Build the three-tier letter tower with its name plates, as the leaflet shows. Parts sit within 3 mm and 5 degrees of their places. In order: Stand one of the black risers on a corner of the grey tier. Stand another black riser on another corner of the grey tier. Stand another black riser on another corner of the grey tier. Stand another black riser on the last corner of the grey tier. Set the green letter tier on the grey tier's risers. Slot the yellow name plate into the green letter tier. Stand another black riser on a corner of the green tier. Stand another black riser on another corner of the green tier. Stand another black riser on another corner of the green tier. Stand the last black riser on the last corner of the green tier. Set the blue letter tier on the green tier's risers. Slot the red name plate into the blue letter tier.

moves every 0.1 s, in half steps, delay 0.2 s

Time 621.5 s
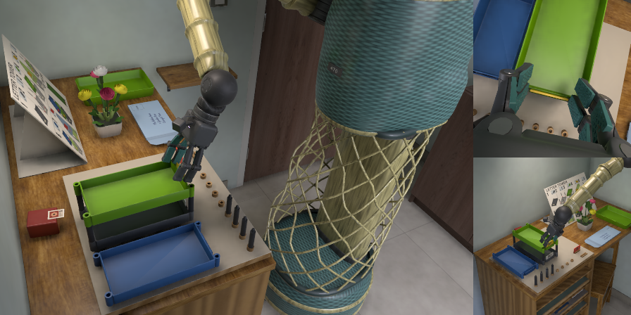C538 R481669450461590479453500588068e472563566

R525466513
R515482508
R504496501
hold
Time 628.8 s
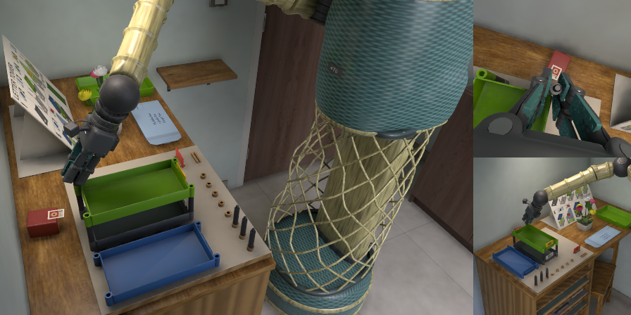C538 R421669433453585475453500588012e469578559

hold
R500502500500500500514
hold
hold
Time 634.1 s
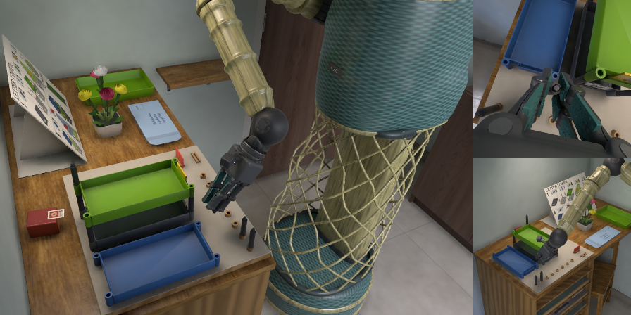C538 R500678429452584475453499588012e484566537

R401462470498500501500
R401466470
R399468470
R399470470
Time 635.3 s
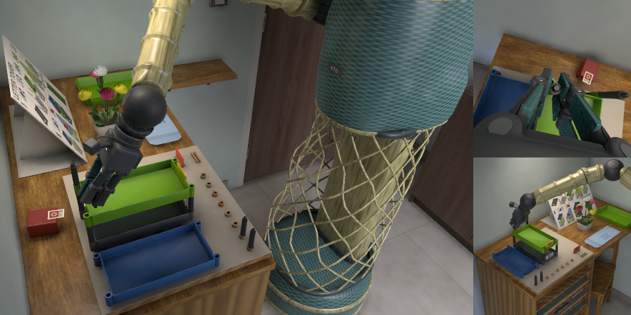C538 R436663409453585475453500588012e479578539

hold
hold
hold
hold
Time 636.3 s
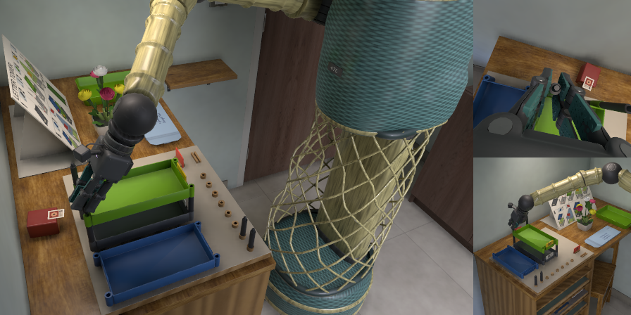C538 R435667409453584474453501588012e479581538

R502512499
hold
R500502500
hold
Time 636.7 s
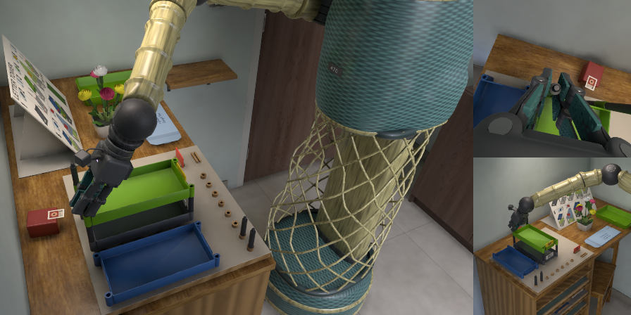C538 R435669409453584474453501588012e479583538

hold
hold
hold
R500502500500500500514
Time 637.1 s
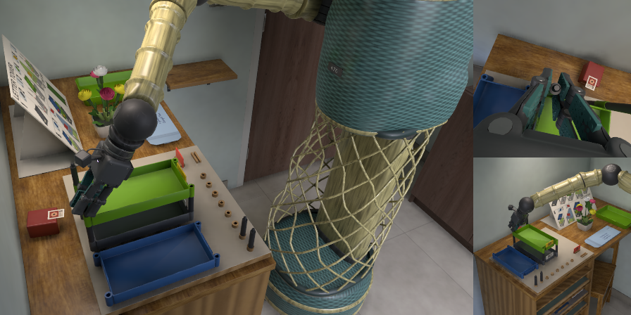C538 R435669409453584474453501588012e479583537

hold
hold
hold
R500490500
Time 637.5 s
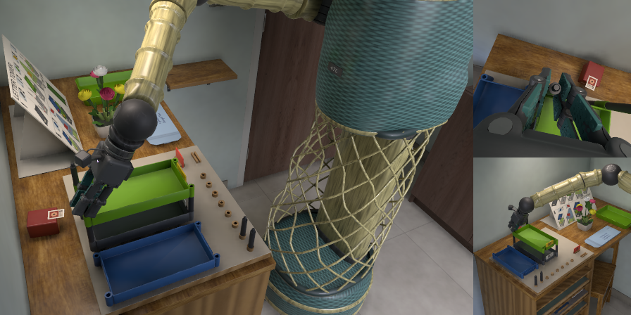C538 R434670409453584474453501588027e479583537

R501474502
R509450503
R523426505
R549426509
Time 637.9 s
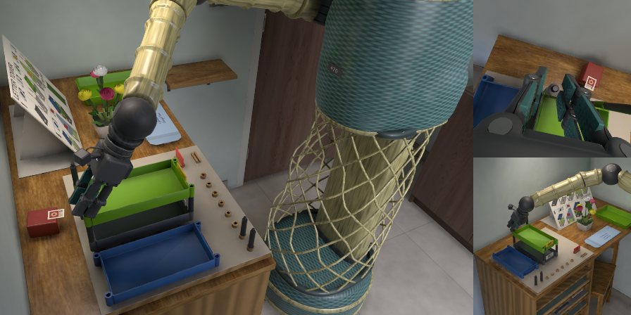C538 R434666409453584474453501588026e479580539

R580450513
R601480517501500497500
R605500518503500497500
R605510518503500497500
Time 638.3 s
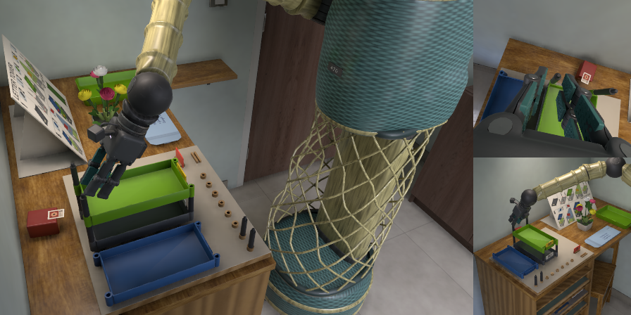C538 R448653411453584473453502588026e480568543

R607518517503500497500
R607524519505500496500
R607528519504500494500
R605532518
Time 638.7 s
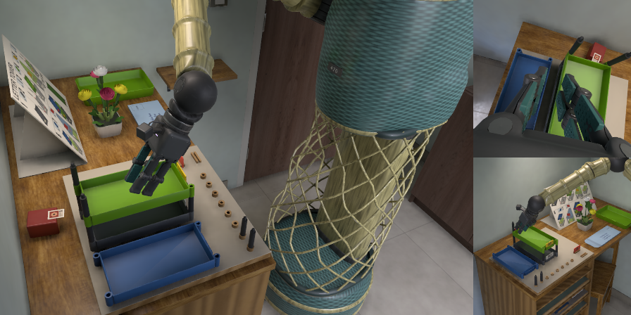C538 R471655416454585475453501588026e483562542

R602536517503500497500
R601540517503500497500
R599544518503500495500
R597550518503500495500
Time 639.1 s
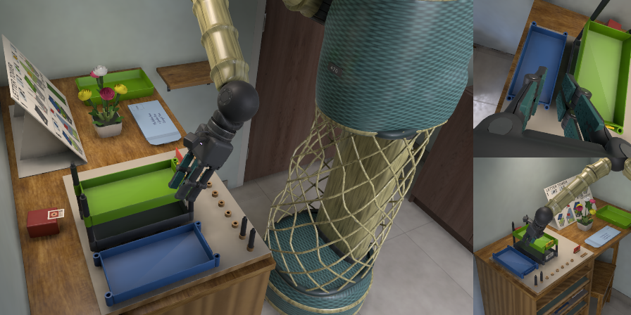C538 R493662420456587476453500588026e487560537

R594554517
R587562515
R578572514501500497500
R561582511
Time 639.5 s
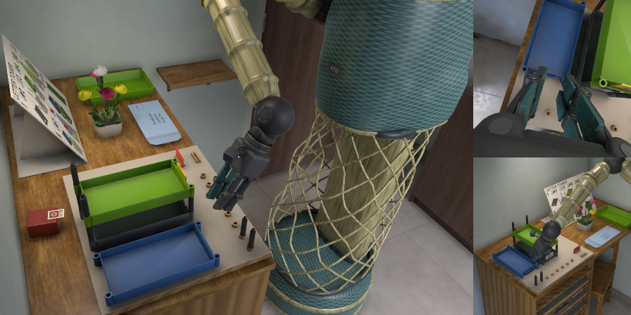C538 R514673424458588477453500588026e491563530

R532586506502500499500
R511574503
R503552501
R503526501
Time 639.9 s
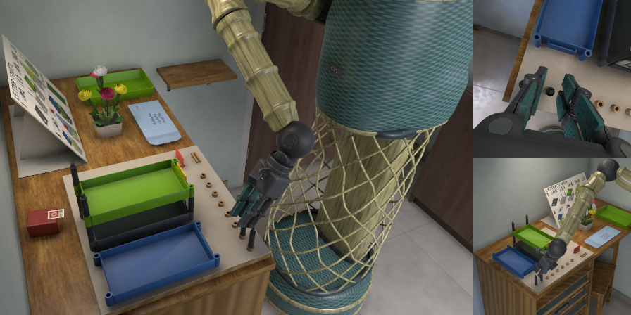C538 R524691426458588478453499588026e493573522

hold
hold
hold
hold
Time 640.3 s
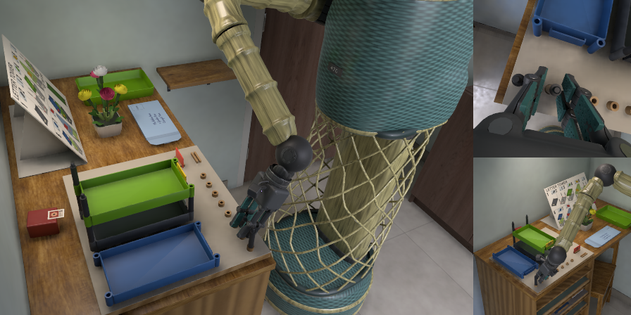C538 R525696426458588478453500588026e493575521

R500500500500500500473
hold
hold
hold
R500490500
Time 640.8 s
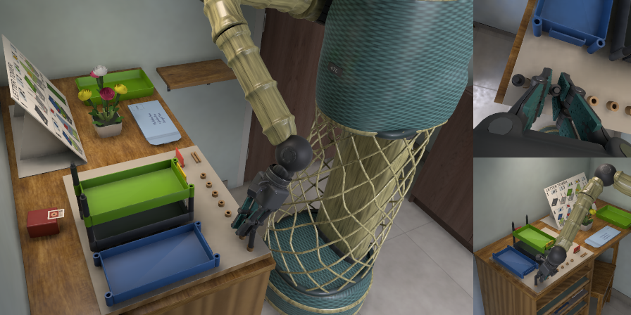C538 R525696426458588478453500588012e493575521

R500474500
R487456511
R465438528
R447432543
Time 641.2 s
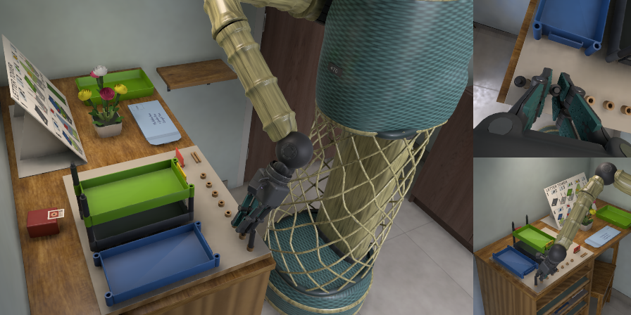C538 R523691427458588478453500588012e492572523

R435436553
R428442557
R427446558
R427450558
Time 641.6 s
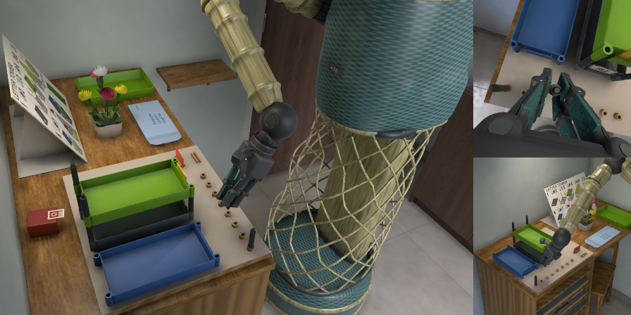C538 R510677438458588478453500588012e485561540

R423454561
R423458561
R420460563
R423472561
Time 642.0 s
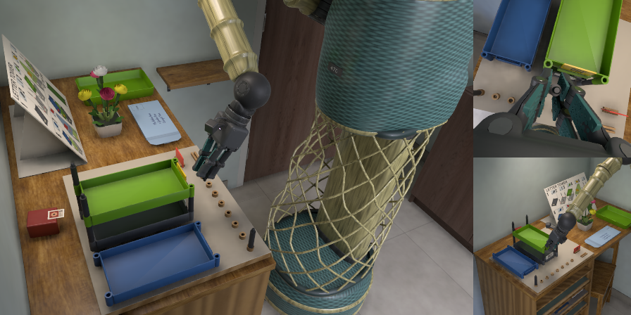C538 R493667451458588478453500588012e478554560

R428484557
R445498544
R470514523
R490518508
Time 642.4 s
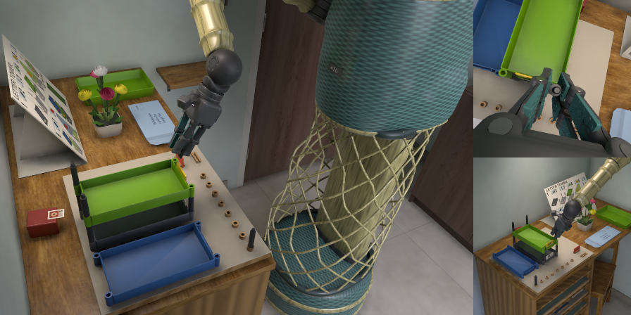C538 R478663463459588478453500588012e473552577

R499510498
hold
hold
hold
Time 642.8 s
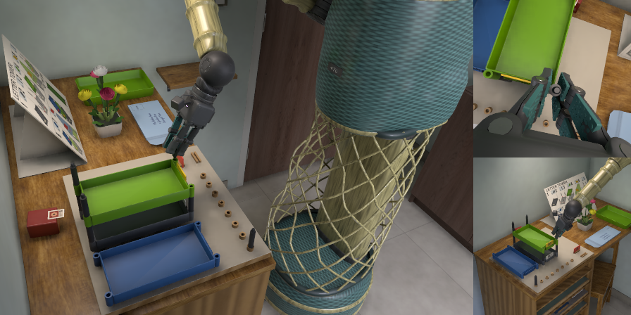C538 R477665464458588478453500588012e472553577

R500504500
R502510499
R502514499
R500514500498500501500
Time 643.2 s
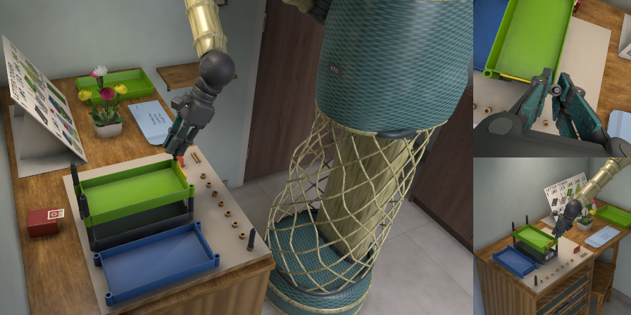C538 R477666464458588478453500588012e472554577

R500514500
R500512500
R500508500
hold
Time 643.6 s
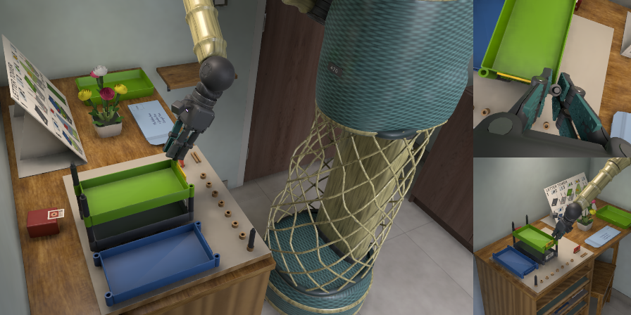C538 R476669464458588477453500588012e471556576

hold
hold
hold
hold
R500500500
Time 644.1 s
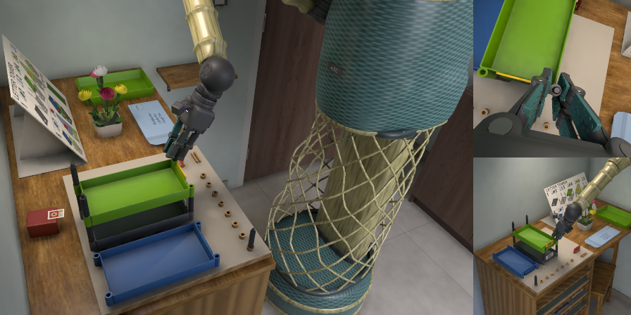C538 R476669464458588477453500588012e471556576

hold
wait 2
R500500500500500500514
hold
hold
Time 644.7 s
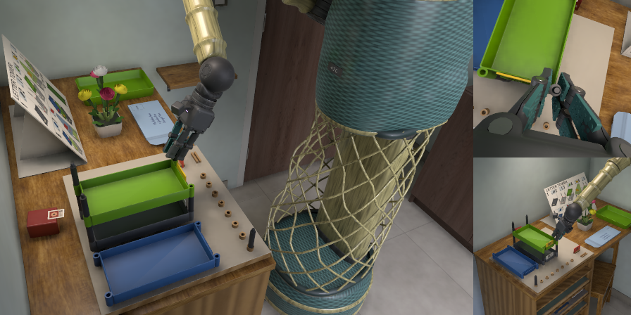C538 R476669464458588477453500588014e471556576

hold
R502494499
R502480499
R502458499
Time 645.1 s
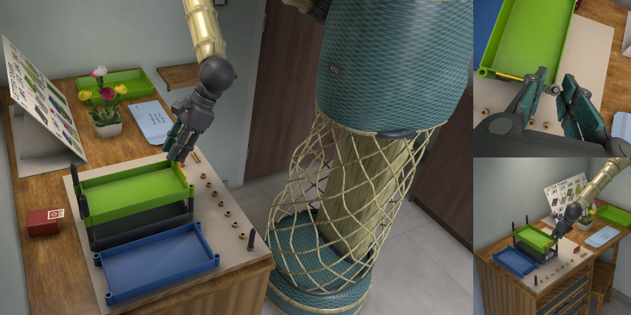C538 R476669464458588477453500588026e471556576

R502428499
R515418489
R542442463
R566478438
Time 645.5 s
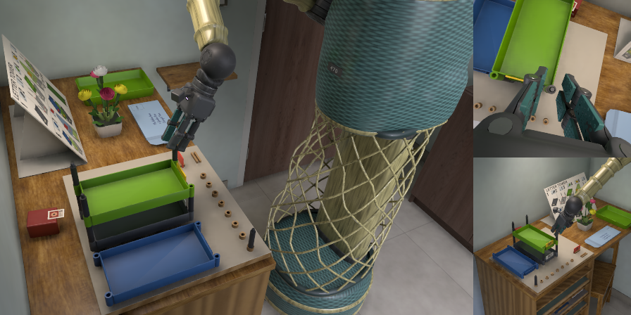C538 R478656463458588477453501588026e474548579

R579504425
R577518428
R577524432
R577530432
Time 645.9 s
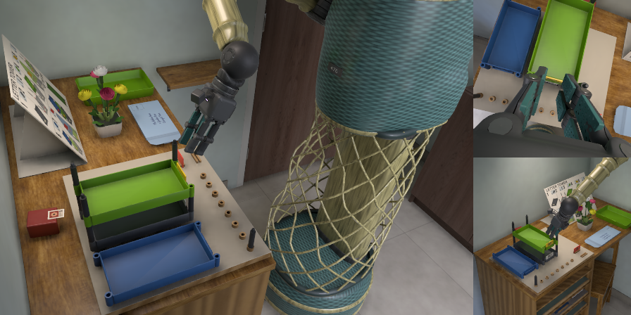C538 R493655449458588478453500588026e481547562

R577538432
R572540432
R573544434498500501500
R570546439
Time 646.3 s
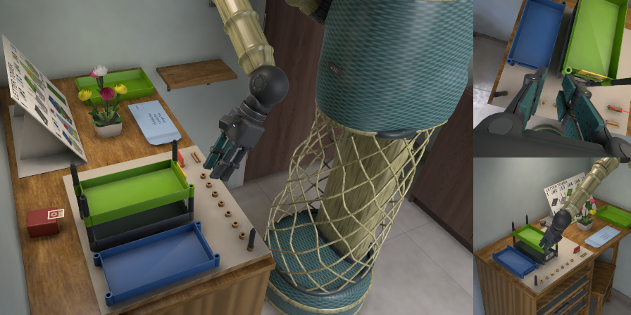C538 R510662434458588478453500588026e488551542

R569550441
R561560444
R552574453
R536582469
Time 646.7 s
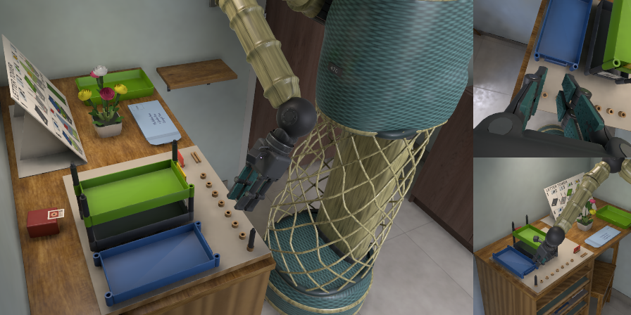C538 R525674421458588478454500589026e497560524

R516586486
R503578497
R498554501
R499530503
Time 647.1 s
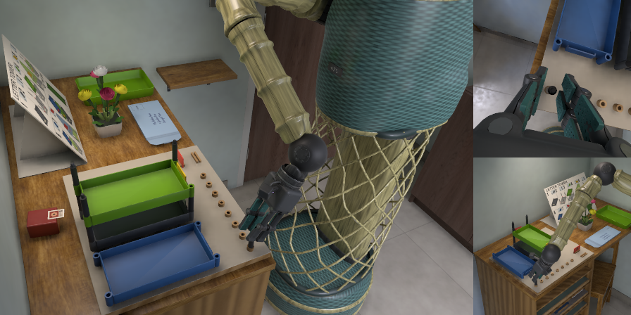C538 R530692417458588478454500589026e501572514

R501512502501500502500
hold
hold
hold
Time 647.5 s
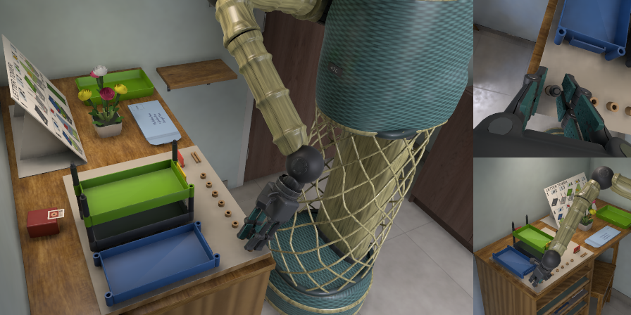C538 R530696417457587478453500589026e501575513

hold
hold
R501500502
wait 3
R500498500500500500473
hold
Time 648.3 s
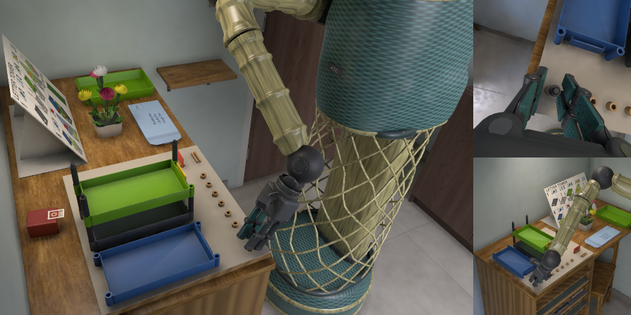C538 R529696417457587478453500589026e501575513

hold
hold
R501494502
R501480502
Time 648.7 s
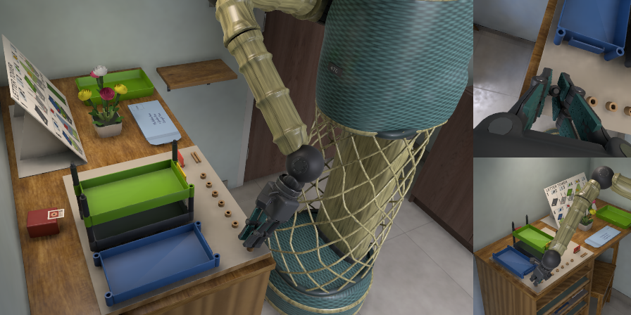C538 R529696417457587478453500589012e501575513

R493460504
R473438515
R453424528
R436426536
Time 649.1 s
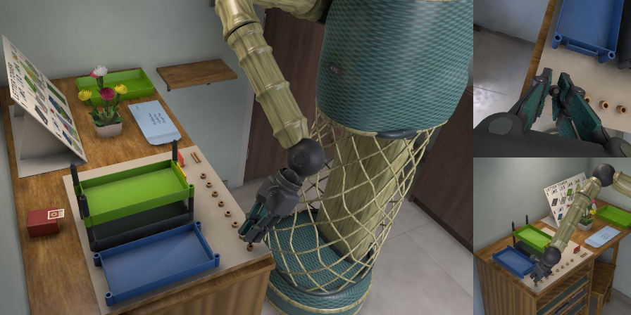C538 R527687418457587478453500588012e499569517

R429432540
R423436542500500500500
R422442545
R420446545
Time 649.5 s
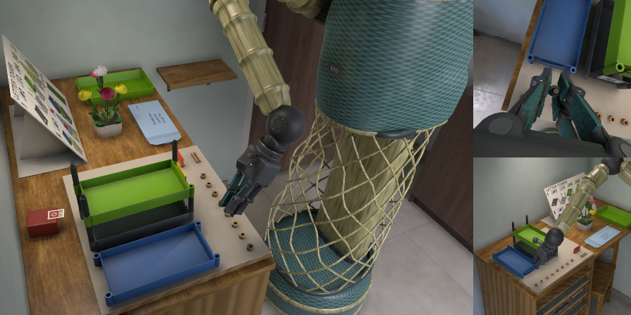C538 R512672427457587477453500588012e491558533

R420456545
R423470542
R436488536
R463508521
